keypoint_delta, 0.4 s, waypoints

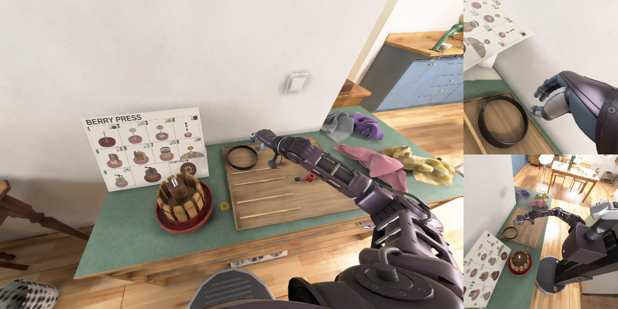R 93 433 452, -29 86 42, -50 -51 70, 16, tips 13 25 105, 20 54 106, 5 54 105, -9 33 55, -18 33 50. Base. Camera 1385, 0 74 68, 100 0 0

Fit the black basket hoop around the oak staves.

R539591533477502472453497458t500499500m500501500r500500500l501500500 B500500500
